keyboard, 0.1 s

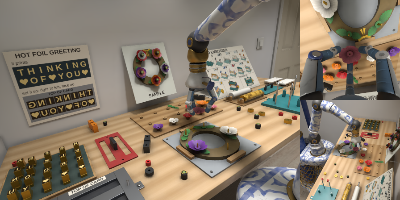R 164 263 613, 0 100 1, -95 0 32, 51, tips 0 -34 147, 29 17 146, -29 17 146. Base. Camera 344, -3 32 95, 100 9 0

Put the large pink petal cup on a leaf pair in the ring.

> d2 r1 s5 e1 x15
